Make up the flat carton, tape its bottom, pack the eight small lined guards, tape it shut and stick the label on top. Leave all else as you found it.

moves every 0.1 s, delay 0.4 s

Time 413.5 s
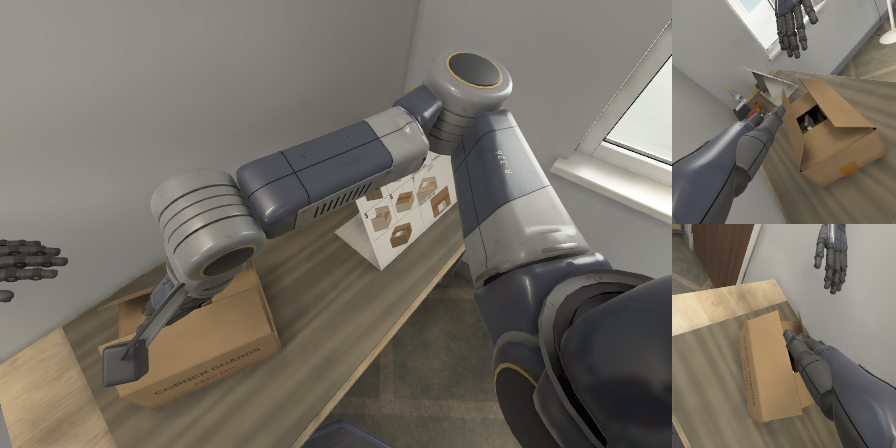C550 R458602285520598494407521530029t555604574i527644596m504653602r483645597l460623585e535546329 L368611297513599506412514455029t556396574i527357597m505347602r482356597l460377586e372569218 E480550

R501479499e500480500 L501478499e500479503
R502480499e500481500 L501480499e500480503
R502483499e500482501 L502483500e500481503
R502489500e500486501 L502488500e500485503
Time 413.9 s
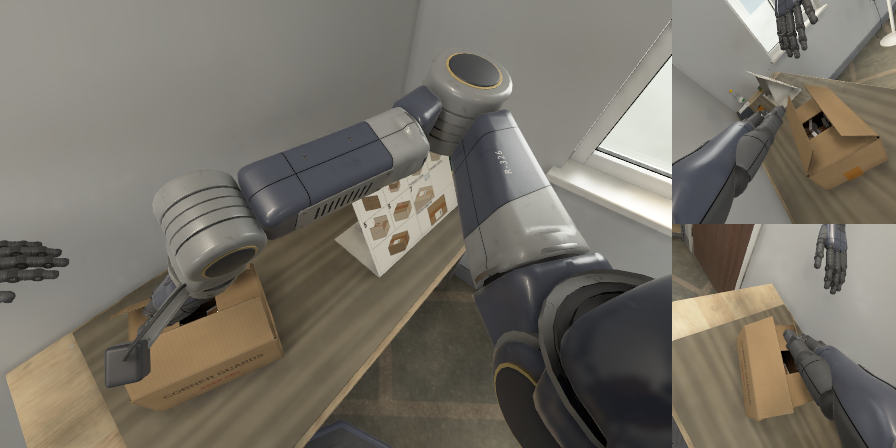C550 R458602285520598494407521530029t555604574i527644596m504653602r483645597l460623585e535547329 L368611297513599506412514455029t556396574i527357597m505347602r482356597l460377586e372570218 E480550

hold
R501499499
R501499499
hold
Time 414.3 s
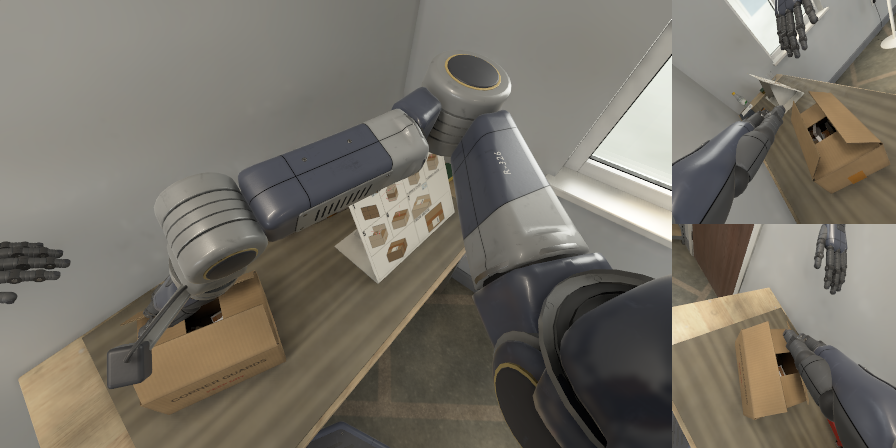C550 R458604285520598494407521530029t555604574i527644596m504653602r483645597l460623585e535547329 L368613297513599506412514455029t556396574i527357597m505347602r482356597l460377586e372570218 E480550

hold
hold
B502496500
B507489500
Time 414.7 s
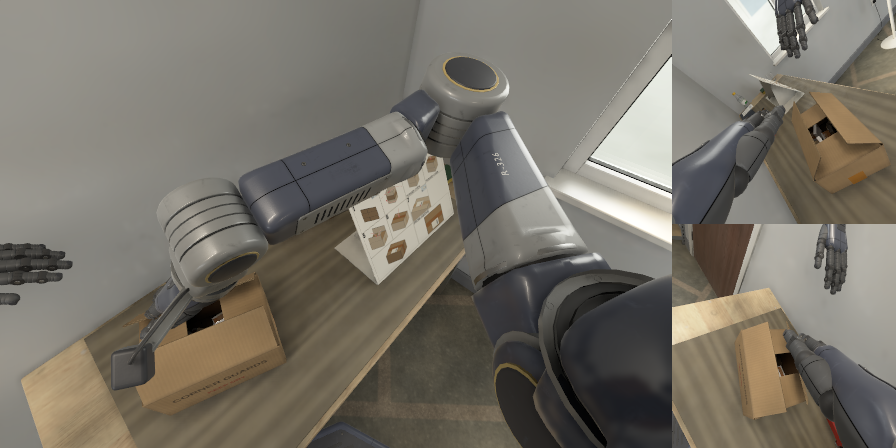C550 R458605285520598494407521530029t555604574i527644596m504653602r483645597l460623585e535546329 L368613297513599506412514455029t556396574i527357597m505347602r482356597l460377586e372569218 E480550

B512481501
B516474501
B520466501
B524460502
B527455502
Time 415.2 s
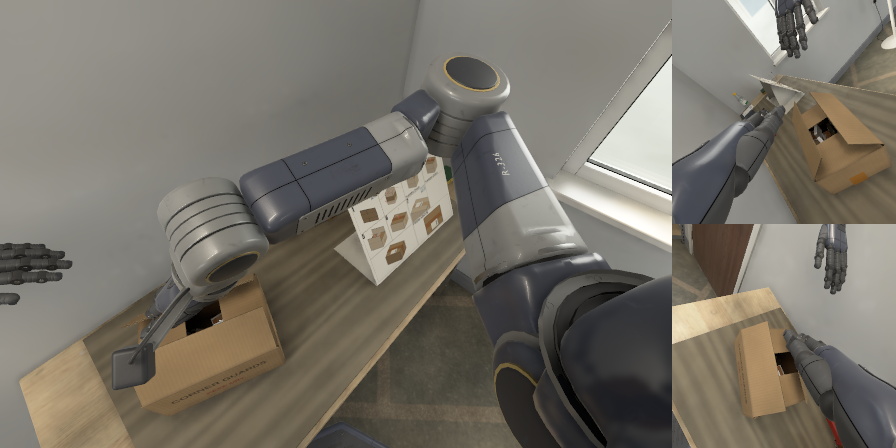C550 R458604285520598494407521530029t555604574i527644596m504653602r483645597l460623585e537546331 L368613297513599507412514455029t556396574i527357597m505347602r482356597l460377586e374569220 E480550

B530450502
B533446502
B534444503
B535442503
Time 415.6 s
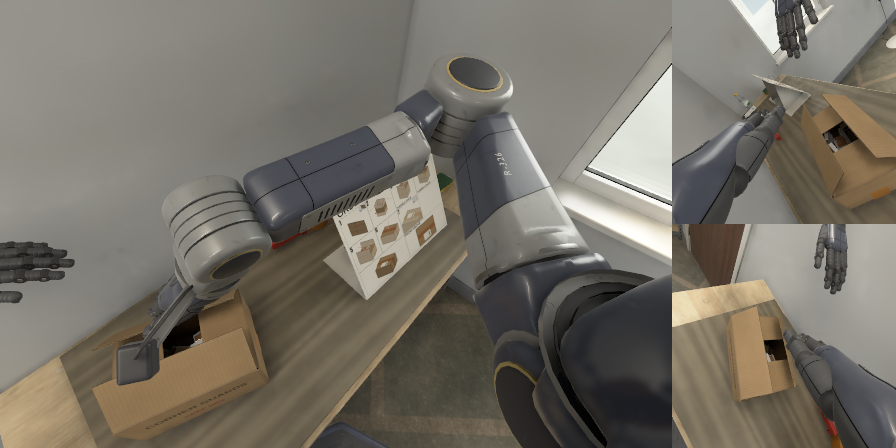C550 R459604286520598494407521530029t555604574i527644596m504653602r483645597l460623585e537546329 L369613298513599506412514455029t556396574i527357597m505347602r482356597l460377586e373569219 E480550

B536441502
B536441502
B535442502
B533445502
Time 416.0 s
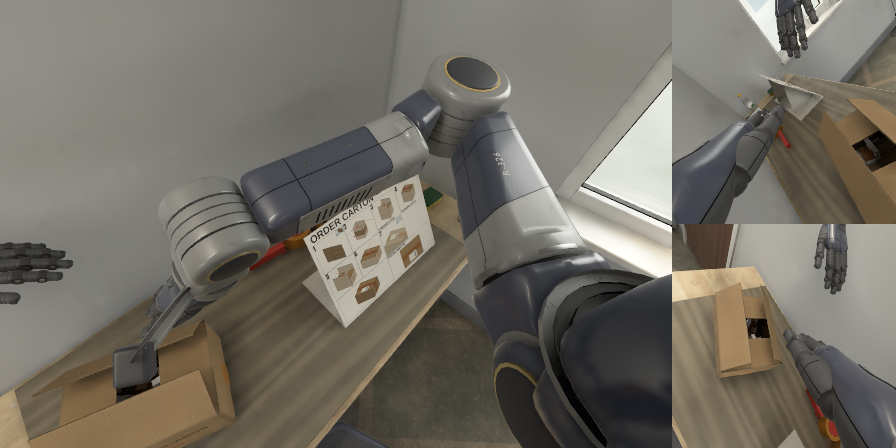C550 R458604285520598494407521530029t555604574i527644596m504653602r483645597l460623585e538546332 L368613297513599506412514455029t556396574i527357597m505347602r482356597l460377586e375569222 E480550

B531449502
B528453502
B525458502
B522465502
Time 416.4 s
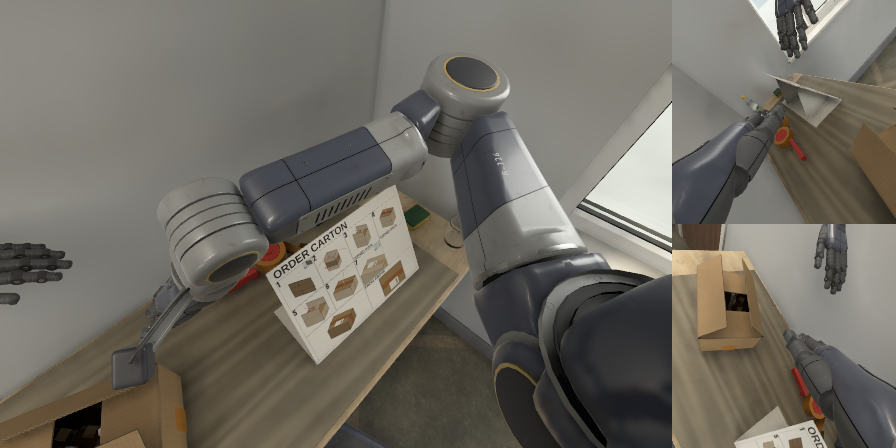C550 R458604285520598494407521530029t555604574i527644596m504653602r483645597l460623585e537546331 L368613297512599506412514455029t556396574i527357597m505347602r482356597l460377586e374569221 E480550

B518471501
B513478501
B508486501
B504494500
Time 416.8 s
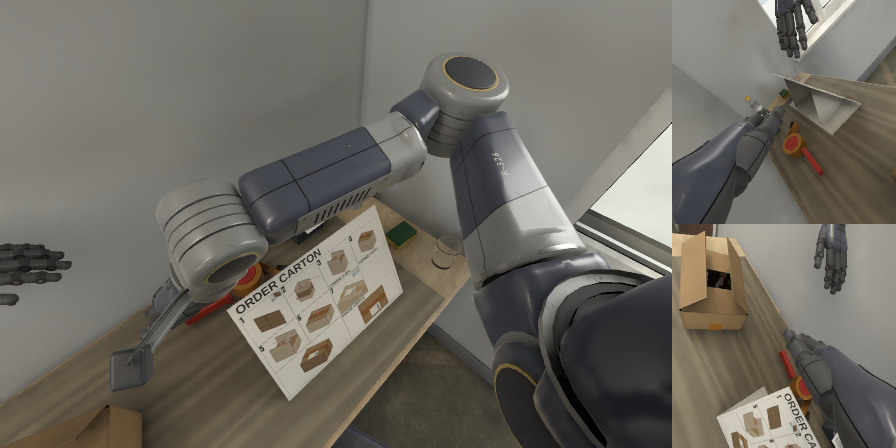C551 R458604284520598494407521530029t555604574i527644596m504653602r483645597l460623585e534546328 L368613297512599506412514455029t556396574i527357597m505347602r482356597l460377586e372569217 E480550

hold
hold
hold
hold
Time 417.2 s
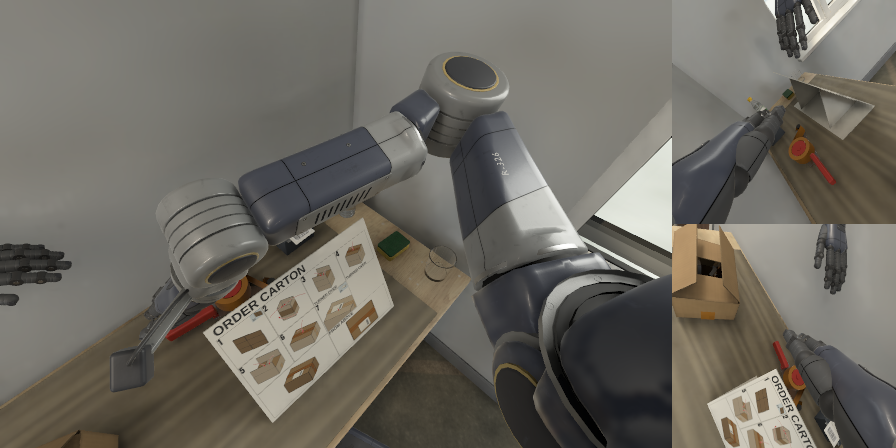C551 R458604284520598494407521530029t555604574i527644596m504653602r483645597l460623585e534546328 L368613296512599506412514455029t556396574i527357597m505347602r482356597l460377586e372569217 E480550

hold
hold
hold
hold
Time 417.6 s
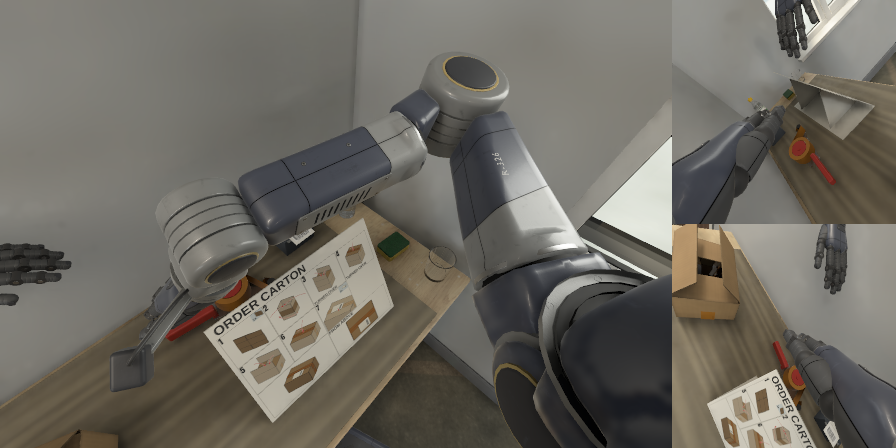C550 R458604285520598494407521530029t555604574i527644596m504653602r483645597l460623585e535546329 L368613297513599506412514455029t556396574i527357597m505347602r482356597l460377586e373569219 E480550

hold
hold
Lt507505503i499503504m500501501
Lt521527517i497513513m500510509r501503504
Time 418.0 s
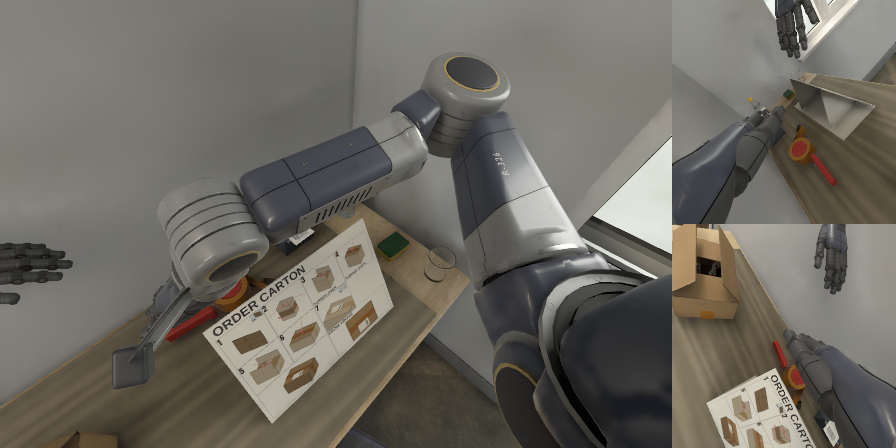C550 R458604285520598494407521530029t555604574i527644596m504653602r483645597l460623585e535546328 L368613297512599506412514455029t556396574i527357597m505347602r482356597l460377586e372569218 E480550

Lt517556535i496525521m499526518r503511511l503504505
Lt487581545i495532521m499534519r504525519l506510511
Lt442589532i497523513m500531512r504527517l510516514
Lt448561514i498513506m500519505r502517509l508511509
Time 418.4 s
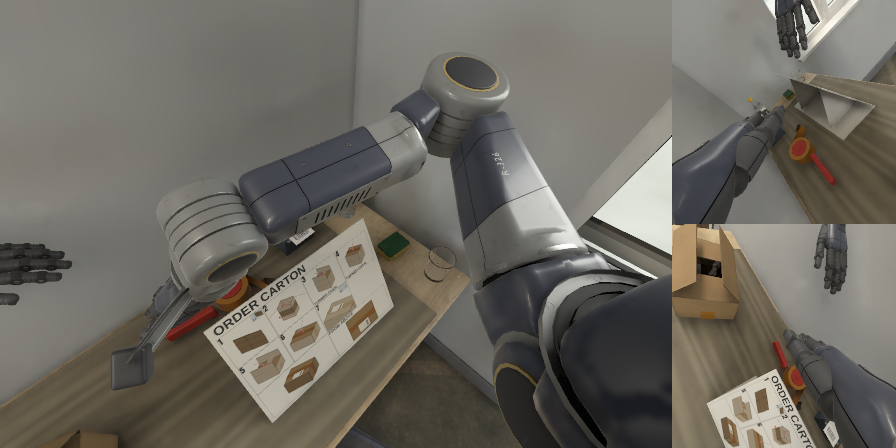C550 R458604285520598494407521530029t555604574i527644596m504653602r483645597l460623585e535546329 L368613297513599506412514455030t557397575i527357598m505347603r482356597l460377586e373569218 E480550

Lt464533500m500511502r501514506l505507505
Li500502501l501502502
Lt493504499l501501501
hold
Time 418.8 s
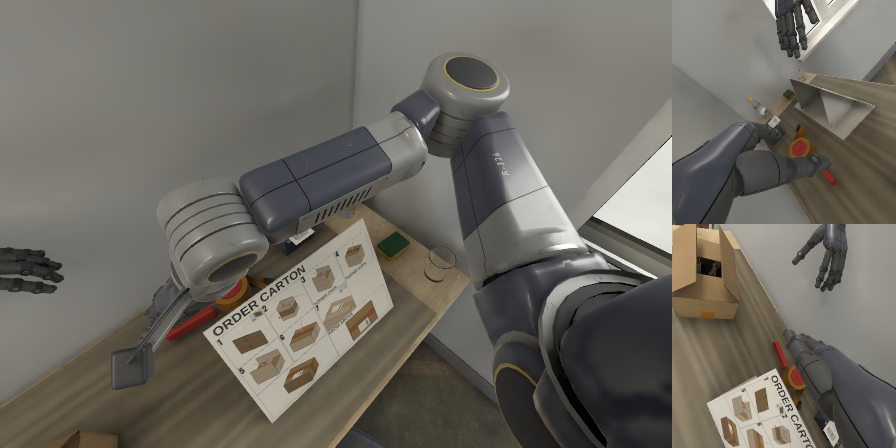C550 R458604285520598494407521530029t555604574i527644596m504653602r483645597l460623585e535546329 L368613297512599506412514455078t553480624i521390622m504383624r486379616l467388596e372569218 E480550

R510497504501501502500 L505503501500497500500t498498501i500502501m500502500r500503500l501501501
R528491513503504505500 L511513506499490500500
R541487520505507507500e556494500 L516520509498484500500i500501500m500500499r500503500l500502501
R547486523506507508500e563495493 L518522510499482500500t500498501i500502501m500502500
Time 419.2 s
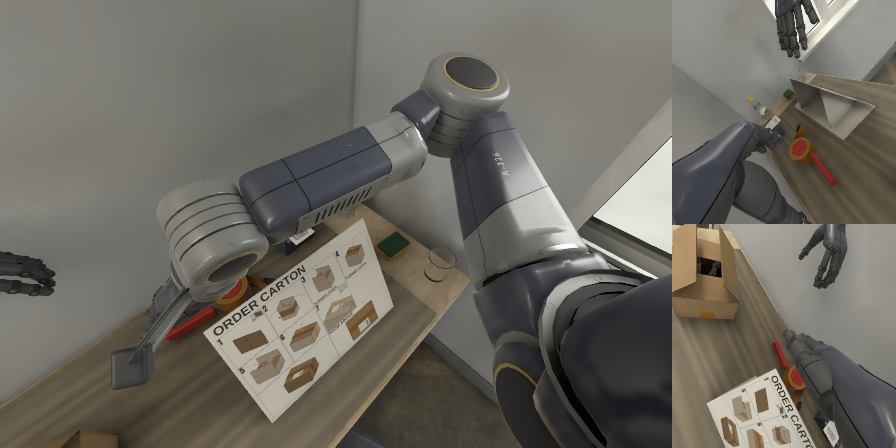C550 R458604285520598494407521530029t555604574i527644596m504653602r483645597l460623585e535546329 L368613297513599506412514455096t517512623i521394624m504394626r487392622l471396602e372569218 E480550

R547486523506507508500e568502488 L518522510499483500500t500496501i500502501m500500499r500503500l500502501
R545487523506507508500e569506480 L517522510499483500500t500492502i500505501m500502500
R543487523506507507500 L515522510499482500500t500497500i500503500m500503500l500499499
R543486522506507507500 L515523510499483500500t500499500i500501500m500505501r500503500l500499500
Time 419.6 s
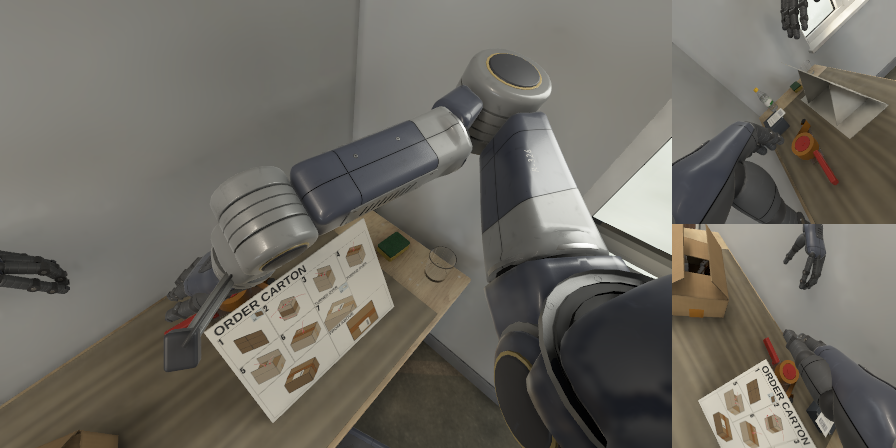C550 R466602289515599496407515535029t555604574i527644596m504653602r483645597l460623585e550545329 L371617299512599506417514446096t515510624i521396625m504395626r487395622l472397603e374573215 E480550

R544487522506508507500 L516523510499483500500t500499499m500506500r500504500e503508494
R545487523506508507500 L517522510499483500500l500501501e501502496
R545487523505507508500 L516522509499483500500i500496498m500504500r500504500l500506503e501503498
R545487523505507508500 L516522509499482500500t500498499i500496498l500502501
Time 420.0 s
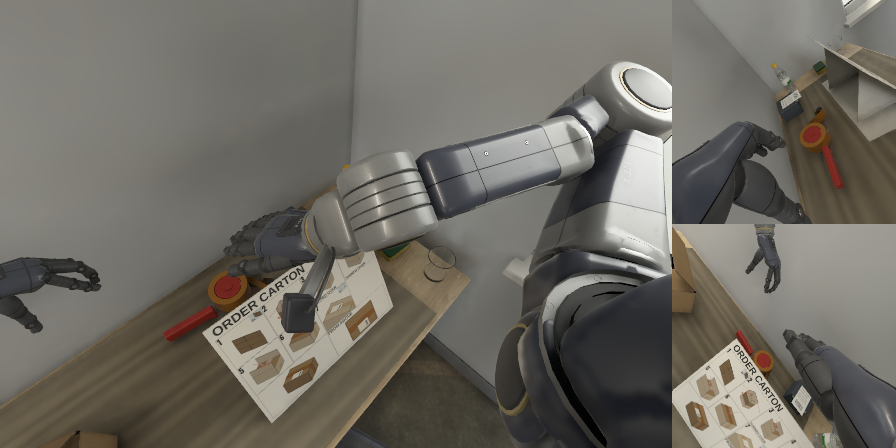C550 R484596300502600505411500545029t555604574i527644596m504653602r483645597l460623585e580547321 L377628304511599507434512426091t515505625i521402626m504396625r487398622l472399604e374579209 E480550

R544487523506508507500 L516523510498482500500t500498500i500493498m500501500l500505502
R544486523506508507500 L515523511498483500500t500493501i500496499m500502500r500502500
R543486523506507507500e502551450 L514523511499483500500t500496500i500499498m500504500r500504500l500502501
R543487523506507507500e487560467 L515523510499482500500i500506499m500504500l500503501
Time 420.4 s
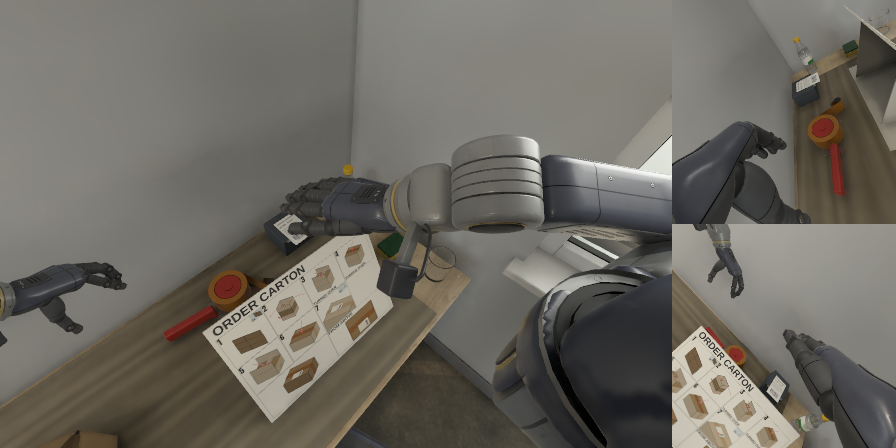C550 R502590310491599514417485554029t555604574i527644596m504653602r483645597l460623585e608561296 L384638309509599507456510411084t515503625i521405627m504403625r487402622l472399604e375581208 E480550

R543488523506507507500e477560483 L516522510499483500500t500498500i500507499m500505500r500504500l501504502
R544488523506507507500e472552495 L517522510499483500500t500497500i500497500m500501500r500502500
R544487523506508507500e472542504 L516523511499482500500t500491500i500498500m500503500r500503500l500503501
R543487522505508507500e473533511 L514522511499482500500t500498500i500503499m500503500l500503501
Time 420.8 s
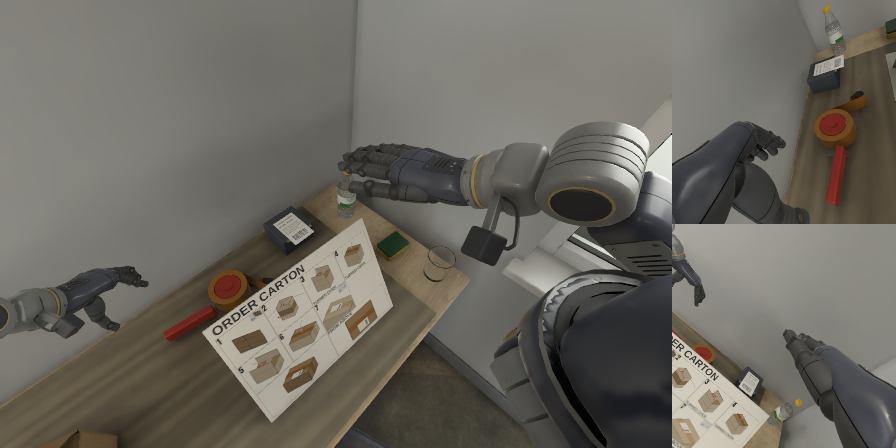C550 R523583323480595525428469562029t555604574i527644596m504653602r483645597l460623585e615582269 L390650315507600506484507401078t515498625i521402627m504406625r487407622l472404607e374580212 E480550

R543487522505507507500e475525516 L514522510499482500500t500498500i500509499m500505500r500504500l500503501
R542488522506507507500e481517515 L515523510498482500500t500499500i500498500m500501500r500502500
R534490518505506506500 L515523510498482501500t500492500i500498501m500502500r500502500l500502500
R518495509 L514523510499482501500t500498500i501505500m500503500r500503500l500503500
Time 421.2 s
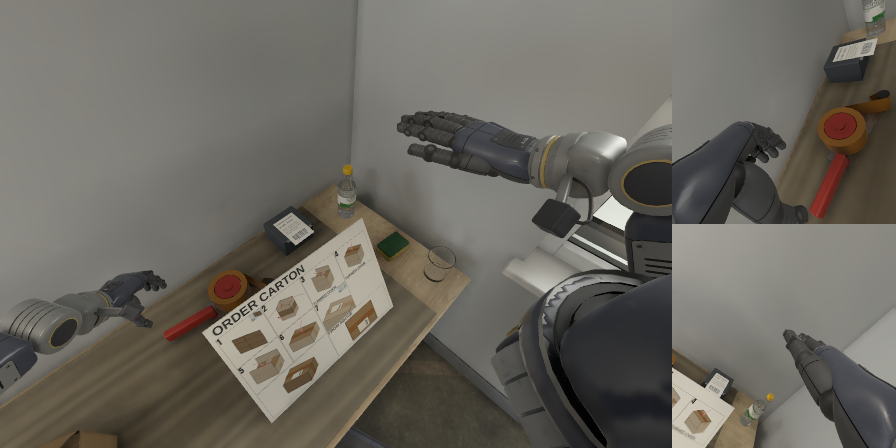C550 R542577334473589536440455565029t555604574i527644596m504653602r483645597l460623585e604605265 L398660319506600505510505401071t515494624i521404626m504410625r487410622l473409608e376588218 E480550

L515522510499483500500t500498500i500510500m500505500r500505500l500504500
L515523510498483500500i500509499
L511519508499486500500t500496500i500497500m500501500r500502500
L506509503500493501500t500499500i500501500m500501500
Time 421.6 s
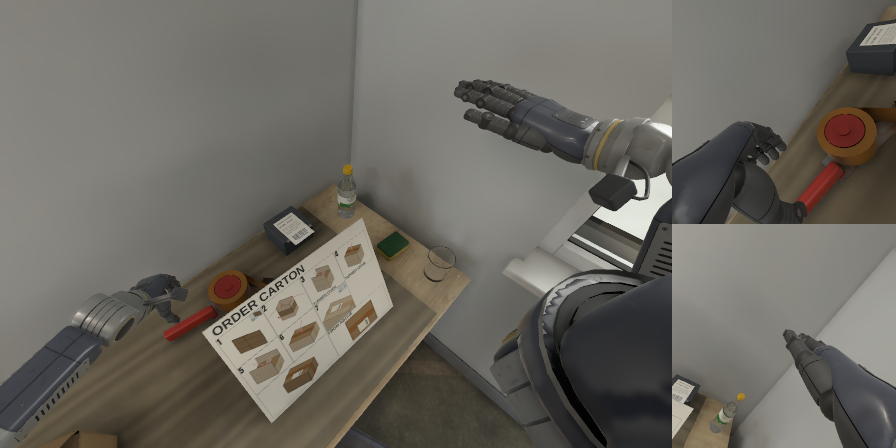C550 R559572343467582546452443567029t555604574i527644596m504653602r483645597l460623585e596613269 L404670324505600504537502407064t515490624i521407626m504414625r487413622l473412609e387606223 E480550

L501501500500498501500t500498500i500503500m500501500
Lt500502500i500501500
L499499498i500502500
hold
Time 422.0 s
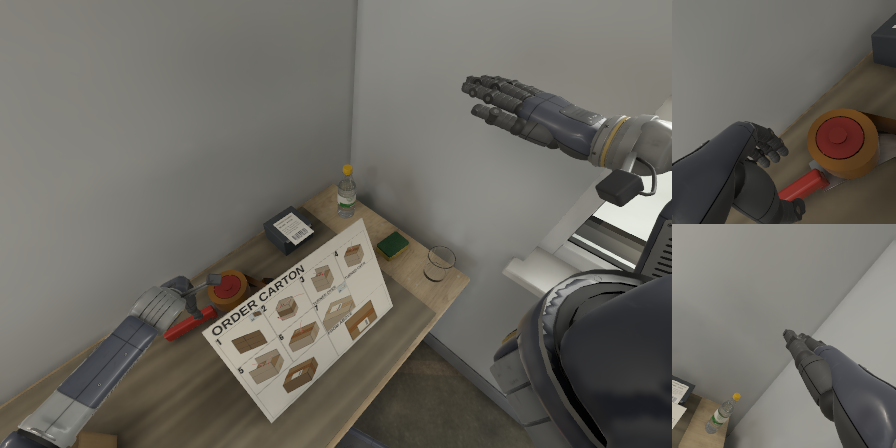C550 R560572344467582547452443567029t555604574i527644596m504653602r483645597l460623585e596613270 L410680329505600503558500419055t515487624i521416625m504418625r487418622l473416609e397616231 E480550

hold
R498499499
R497499498
R498499498
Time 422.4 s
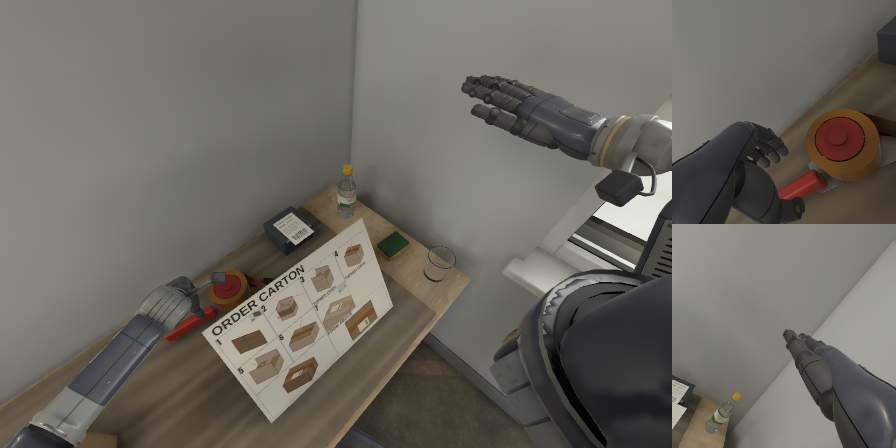C550 R560572344467582547452443567029t555604574i527644596m504653602r483645597l460623585e596613270 L410680329504600503560500420054t515487624i521417626m504419625r487418622l473416609e398617232 E480550

hold
hold
Le495494503
Le487485509
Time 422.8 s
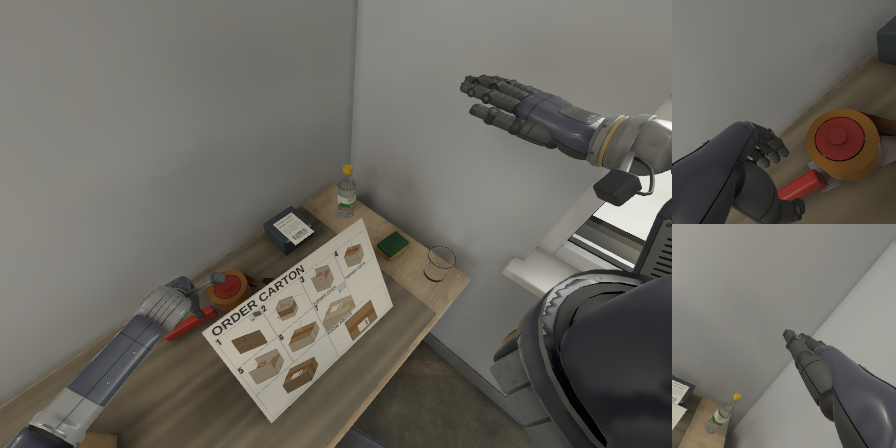C550 R560572344467582547452443567029t555604574i527644596m504653602r483645597l460623585e596613270 L410680329504600503560500420054t515488624i521419626m504419625r487418622l473416609e398617232 E480550

Le481478513
Le481475516
Le482474517
Le485473519
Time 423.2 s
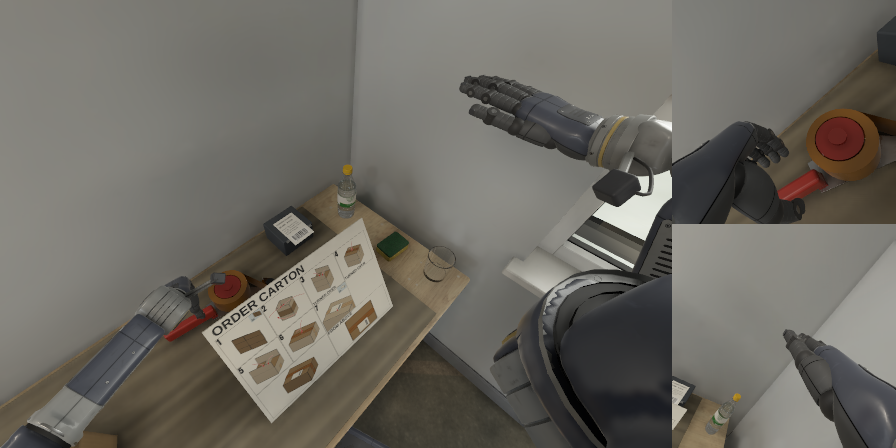C550 R559572344467582547452443567029t555604574i527644596m504653602r483645597l460623585e596613270 L410680329504600503559500420054t515488624i521419626m504419625r487418622l473416609e397616232 E480550

Le490479516
hold
hold
hold
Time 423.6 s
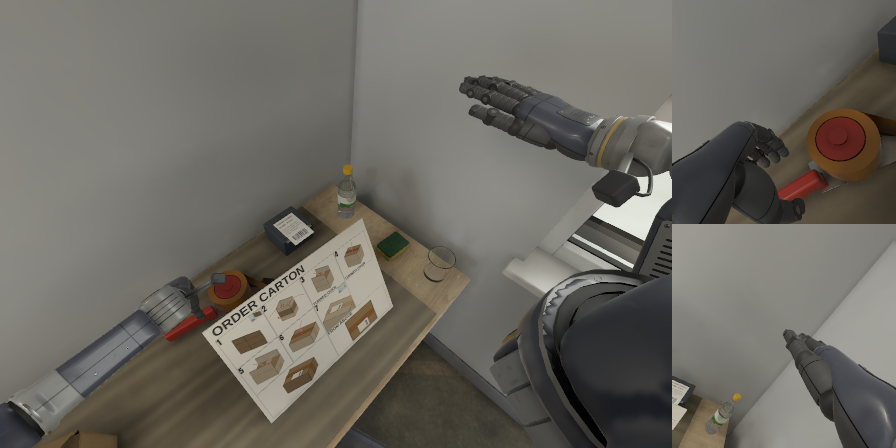C550 R559572344467582547452443567029t555604574i527644596m504653602r483645597l460623585e596613270 L410680329504600503560500420054t515488624i521419626m504419625r487418622l473416609e390606238 E480550

hold
L500518499
L500534499500499500500e513515505
L500532499e512513506
L500522500e509509504
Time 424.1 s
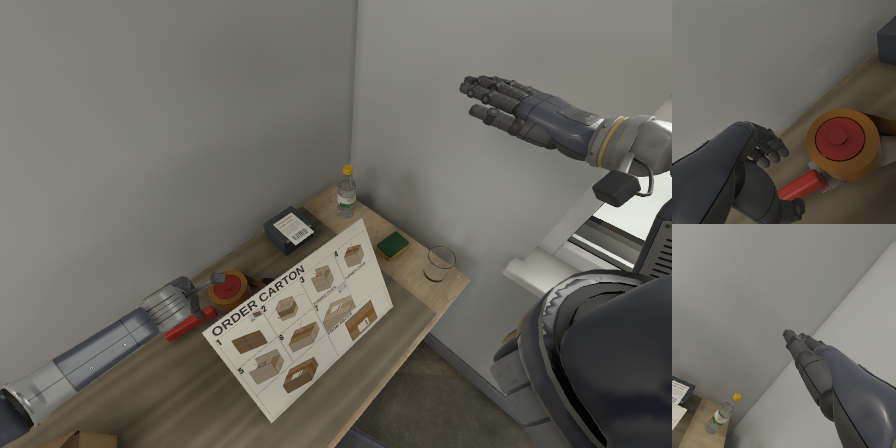C550 R559572344467582547452443567029t555604574i527644596m504653602r483645597l460623585e596613270 L410680329504600503560500420054t515488624i521419626m504419625r487418622l473416609e387600242 E480550

L500518499e508508503
L500516499
L500510498
L500503499
